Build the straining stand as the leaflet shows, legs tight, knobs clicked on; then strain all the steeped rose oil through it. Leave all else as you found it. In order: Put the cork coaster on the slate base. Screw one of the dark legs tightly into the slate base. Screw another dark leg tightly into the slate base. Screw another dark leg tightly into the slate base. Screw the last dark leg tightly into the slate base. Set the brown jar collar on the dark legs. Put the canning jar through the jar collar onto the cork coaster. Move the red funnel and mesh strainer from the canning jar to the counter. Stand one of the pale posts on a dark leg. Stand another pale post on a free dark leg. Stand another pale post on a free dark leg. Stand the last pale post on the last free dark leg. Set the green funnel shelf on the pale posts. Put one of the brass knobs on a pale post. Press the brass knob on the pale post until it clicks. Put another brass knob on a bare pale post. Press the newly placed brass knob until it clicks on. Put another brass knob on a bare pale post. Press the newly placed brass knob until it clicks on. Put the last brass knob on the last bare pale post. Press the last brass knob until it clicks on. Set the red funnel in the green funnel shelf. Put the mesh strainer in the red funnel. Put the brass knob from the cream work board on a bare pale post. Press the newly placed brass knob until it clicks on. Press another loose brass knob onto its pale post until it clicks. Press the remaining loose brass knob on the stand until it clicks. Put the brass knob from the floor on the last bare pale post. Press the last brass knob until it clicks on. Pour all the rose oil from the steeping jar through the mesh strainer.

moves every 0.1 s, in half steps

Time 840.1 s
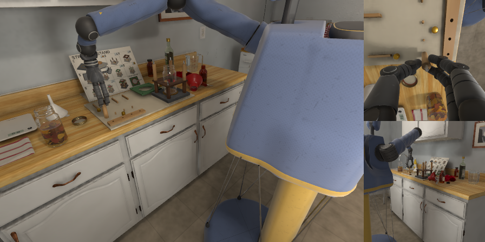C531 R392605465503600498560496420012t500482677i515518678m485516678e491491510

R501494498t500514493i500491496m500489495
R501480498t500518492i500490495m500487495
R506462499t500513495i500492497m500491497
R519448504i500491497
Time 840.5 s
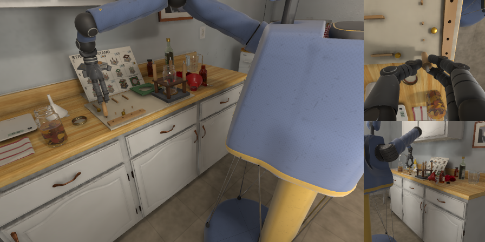C531 R393601466503600498560496420008t500485676i515517677m485514677e492489510

R538442516
R566440535
R591446549498500499500t500512495i500490496m500491497
R605452557t500514494i500488496m500490497e575454594
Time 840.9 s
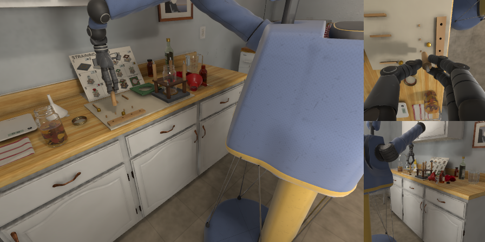C531 R407590474503600497560496420008t500485676i515518677m485514677e502480522

R611460561t500516493i500487495m500488496e579460595
R613464560t500517492i500486495m500487495e583466593
R613470560498500496500e584474588
R611470559e587476583
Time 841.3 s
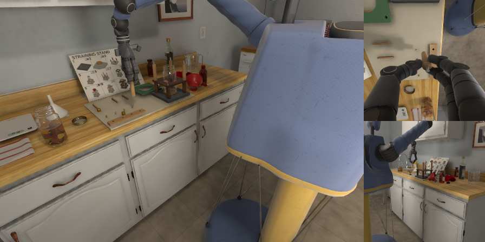C531 R430583487503600497560496420008t500485676i515517677m485513677e520471542

R611468559e591478579
R611466559e595480574
R610466560e598482569
R602466557498500496500e594484561
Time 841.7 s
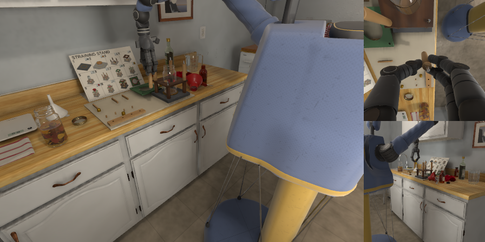C531 R453576500503600496560495420008t500485676i515517677m485513677e541467558

R593466553
R577470543
R562474534e568478516
R545480524e556464495
